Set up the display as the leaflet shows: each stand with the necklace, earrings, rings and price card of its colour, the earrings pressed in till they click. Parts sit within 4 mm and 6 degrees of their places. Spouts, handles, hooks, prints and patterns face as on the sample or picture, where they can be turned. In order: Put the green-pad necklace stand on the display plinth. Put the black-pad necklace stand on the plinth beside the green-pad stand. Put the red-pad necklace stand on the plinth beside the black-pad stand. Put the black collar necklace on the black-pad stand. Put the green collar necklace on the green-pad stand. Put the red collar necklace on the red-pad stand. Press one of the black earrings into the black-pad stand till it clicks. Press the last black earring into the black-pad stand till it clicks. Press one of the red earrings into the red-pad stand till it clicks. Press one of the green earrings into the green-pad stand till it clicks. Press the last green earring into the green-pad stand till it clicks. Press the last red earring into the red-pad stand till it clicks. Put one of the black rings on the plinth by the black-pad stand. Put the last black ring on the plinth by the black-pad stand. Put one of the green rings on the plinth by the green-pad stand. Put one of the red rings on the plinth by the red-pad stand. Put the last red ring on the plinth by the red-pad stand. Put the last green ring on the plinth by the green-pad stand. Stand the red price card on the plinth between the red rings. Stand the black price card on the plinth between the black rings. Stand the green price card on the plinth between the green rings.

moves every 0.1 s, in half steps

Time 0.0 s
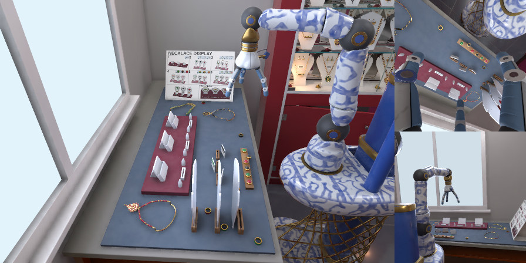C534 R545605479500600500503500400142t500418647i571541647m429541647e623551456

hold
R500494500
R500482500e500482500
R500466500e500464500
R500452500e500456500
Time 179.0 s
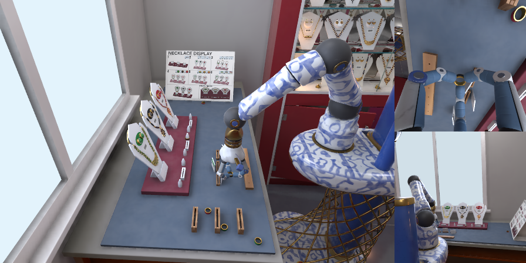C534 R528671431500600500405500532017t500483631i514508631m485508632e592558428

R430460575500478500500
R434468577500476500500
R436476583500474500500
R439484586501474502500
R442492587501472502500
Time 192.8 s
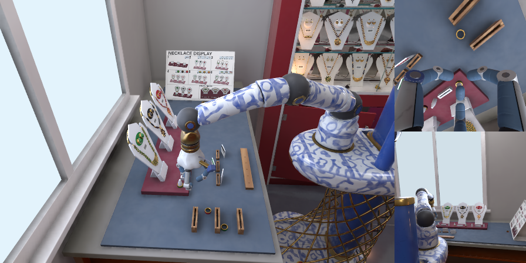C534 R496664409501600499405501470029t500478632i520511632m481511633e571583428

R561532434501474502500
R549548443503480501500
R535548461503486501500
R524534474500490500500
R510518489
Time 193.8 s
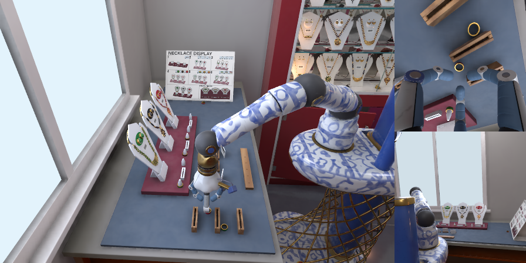C534 R506675398500600500410500456029t500478632i520511632m481511633e578580419

R506530499
R506536499
R504538500
R503534501
R501528502
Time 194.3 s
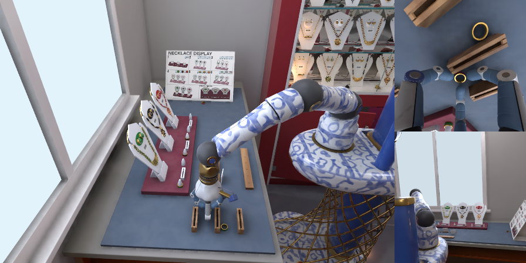C534 R508684398500600500410500456029t500478632i520511632m481511633e577584418

R501514502
hold
R500500500
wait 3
Rt500505500i496498500m504497500
hold
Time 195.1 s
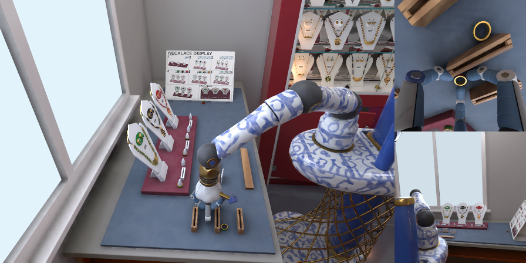C534 R508686398500600500410500456025t500480632i518510632m482510633e577585418

Rt500505500i496498500m504497500
Rt500503500i496498500m505498500
Rt500503500i496498500m505498500
Rt500500499i498499498m502499498
Rt500502497i494497495m505497495
Rt500505496i491495494m508495493
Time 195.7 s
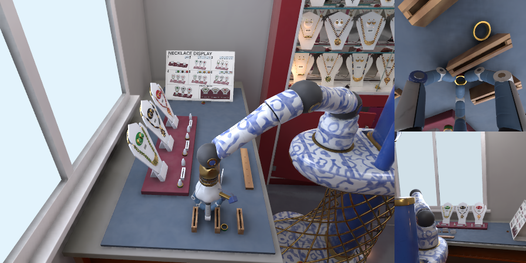C534 R508686398500600500410500456018t500483632i515508632m485508632e577585418

Ri492496495
hold
hold
R500488500
R500474500
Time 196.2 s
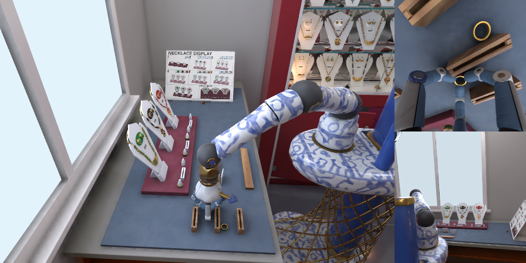C534 R508686398500600500410500456017t500483632i515508632m485507632e577584418

R499460503
R500452509500502500500
R495446528500506500500
R489440549500510500500
R487442556500512500500
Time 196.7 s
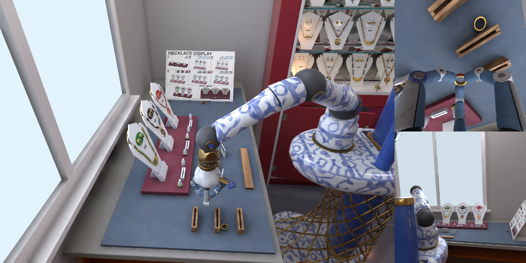C534 R506672404500600500409500460017t500483632i515508632m485507632e579576422

R490450552499510498500
R492462541499508498500e502484514
R493474529500506500500e502492505
R497486512e502496504
Re499498503
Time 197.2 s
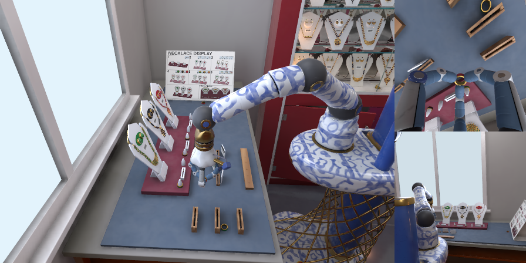C534 R504663413500600499406500466017t500483632i515508632m485507632e580571426

hold
hold
hold
hold
B501497500
B502489500
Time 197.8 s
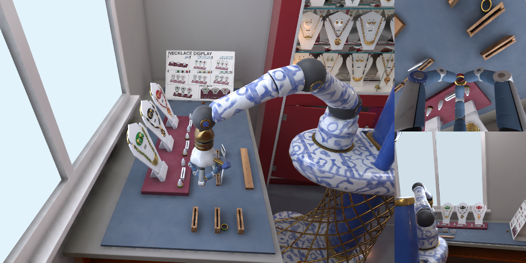C534 R504663414500600500406500466017t500483632i515508632m485507632e579571427

B504477500
B506466500
B509456500
B510447500
B511441500
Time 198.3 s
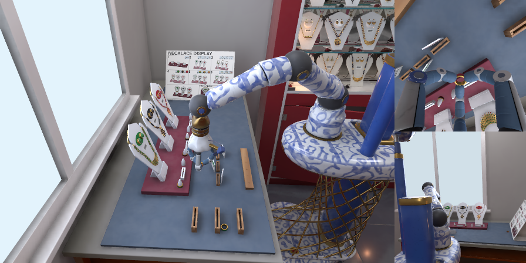C534 R501663436500600500406500466017t500483632i515508632m485507632e577571446

B512438500
B512436500
B512438500
B511441500
B510447500
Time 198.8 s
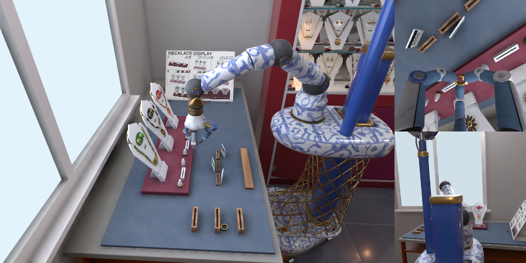C534 R497663470500600499406500466017t500483632i515508632m485507632e573571480

B508456500
Ri493495495m508497495 B506466500
B504477500
B502488500
hold
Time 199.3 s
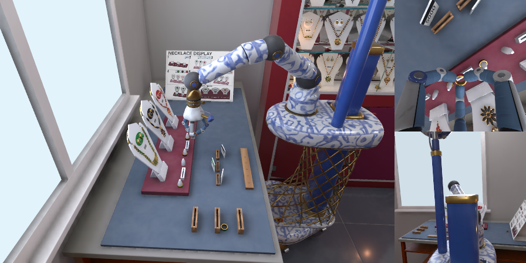C534 R496663484500600499406500466017t500483632i515507632m486508632e571571497

hold
hold
hold
hold
hold
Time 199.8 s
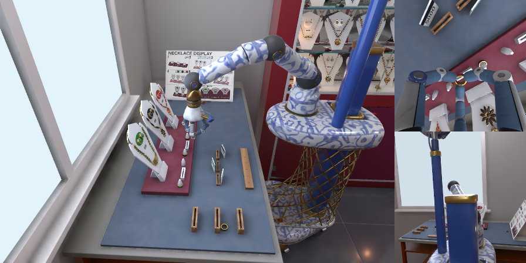C534 R496663484500600500406500466017t500483632i515507632m486508632e571571497

R497500519500504500500
R491500539500508500500
R486502563500512500500
R482504578500514500500
R480510588500516500500
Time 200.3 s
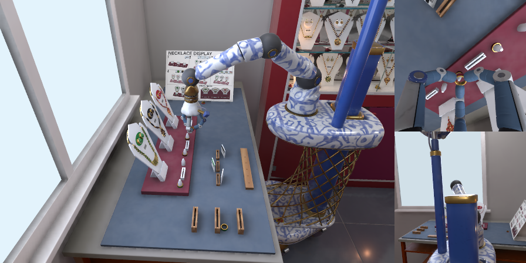C534 R492663498500600499403500475017t500483632i515507632m486508632e569571502

R479516592500518500500
R481522587500518500500
R483524575500516500500
R486522557500512500500
R491516539500508500500
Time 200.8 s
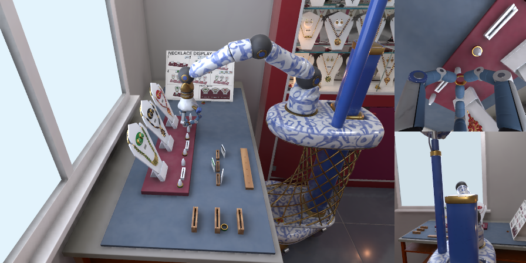C534 R488669518500600499401500489017t500483632i515507632m486508632e562574511

R495508519
hold
hold
hold
hold
hold
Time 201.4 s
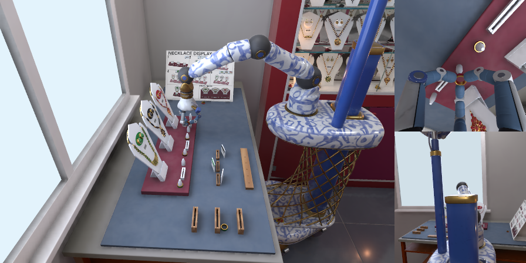C534 R487670519500600499401500490017t500483632i515507632m486508632e561575512

R503514501497500499500i492497495m508496495
R505528502494500496500e490516502
R503534503
R500534500
R502532499
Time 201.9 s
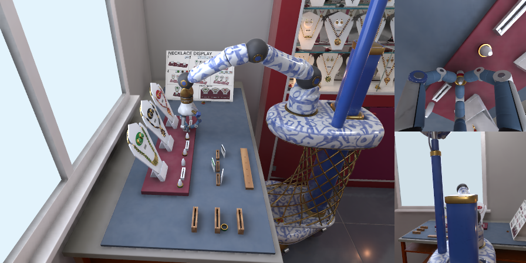C534 R488678519502600496401502489017t500484632i515508632m485507632e559578512

R500526500
R501516502
hold
hold
hold
R500500500t500502499i496498498m504498498
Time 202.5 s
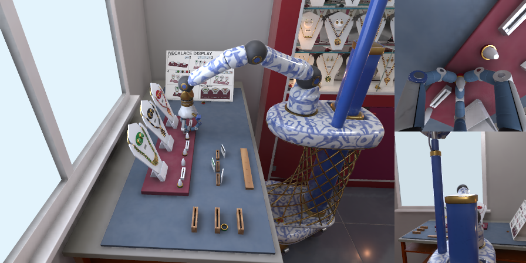C534 R488681520502600496401502490017t500484632i515508632m485507632e558580512

Rt500499500i499500500m501500500
R500502500i501500500m499500500
Rt500498500i502501500m498501500
R500500500t500498500m498501500
Rt500497500i502502500m497502500
Ri502502500
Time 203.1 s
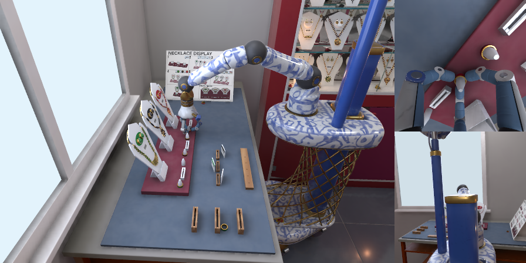C534 R488681519502600496401502490024t500480632i518509632m482509632e558580512

R500496500t500498500m498502500
R500476500
R502452504i501501500
R506434519500498500500
R511428539500494500500
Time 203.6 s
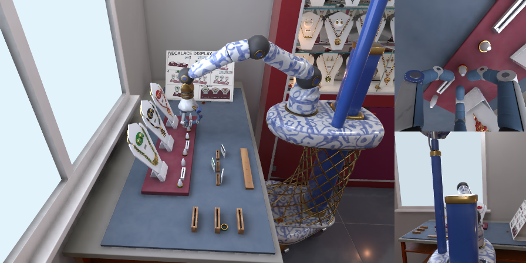C534 R489670522501600497401501488028t500478632i519511632m481511632e561575513

R516442567500492500500
R522460591500490500500t500499500
R526480604500488500500t500499501
R527494606503486501500e505482541
R527500606503488501500m500501500e502490539
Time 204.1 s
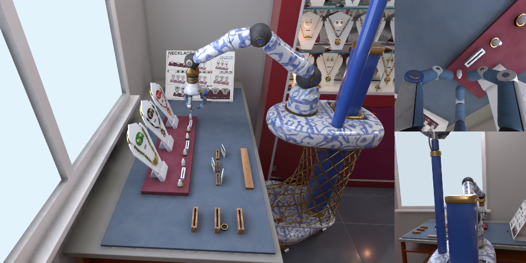C534 R495663548501600497403500478029t500477633i519511632m481511632e564566524

R527500606502488499500
R526498609502488499500
R528500608503488501500
R527500606503488501500
R527500606503488501500
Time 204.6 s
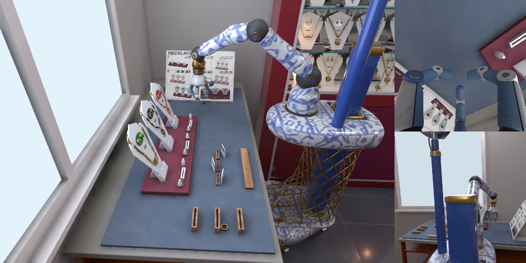C534 R502663577500600499406500467029t500477633i519511632m481511632e564564539

R527508606503488501500
R525520602502488499500
R524534594502488499500e488528551
R521546583501490502500e486532548
R515544559501494502500
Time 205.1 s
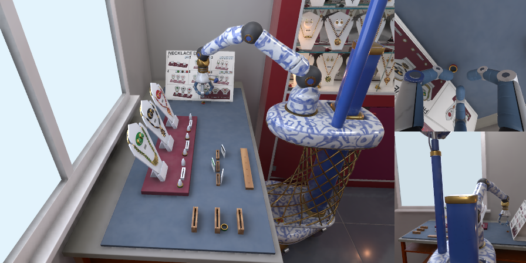C534 R508671602500600499410500457029t500477633i519511632m481511632e563570554

R509532540503496501500
R504518518
hold
hold
hold
hold
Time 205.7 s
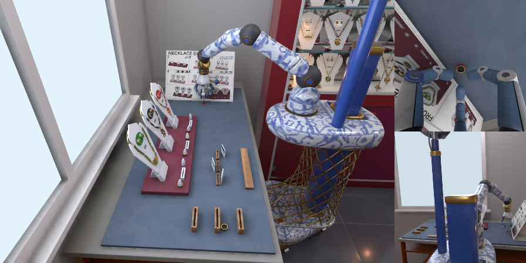C534 R509674606500600500410500456029t500477633i519511632m481511632e562573557

R500516500
R500532500
R498540501
R498538501
R500534500
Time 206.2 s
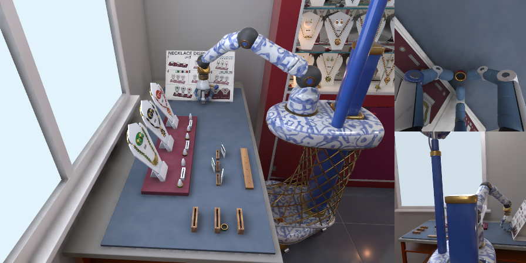C534 R509682606500600500410500456029t500477633i519511632m481511632e559577559

R500526500
R500514500
R500504500
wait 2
Rt500505500i496498500m504497500
hold
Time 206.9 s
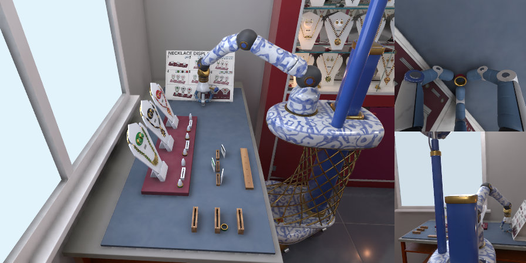C534 R508686606500600500410500456027t500478633i519511632m482511632e559579559

Rt500505500i496498500m504497500
Rt500504500i496498500m504498500
Rt500499500i500500501m501500500
Rt500501498i497498498m503498498
Rt500504496i493496495m507496495
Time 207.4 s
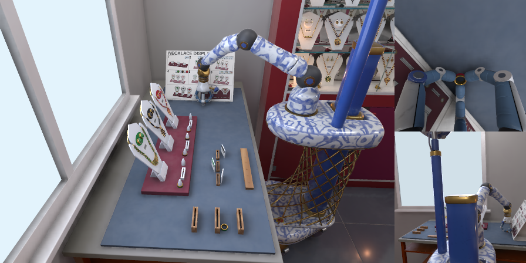C534 R508686606500600500410500456019t500482632i515509632m485508632e559579559

Rt500506496i491495494m509495494
hold
Rm507496495
hold
hold
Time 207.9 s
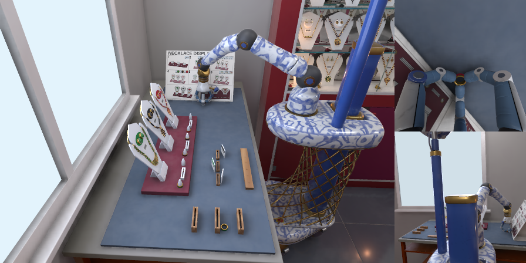C534 R508686606500600500410500456017t500483632i515508632m486507632e559579559

R500486500
R499468498
R498452490500502500500
R493442479500508500500
R484434454500516500500
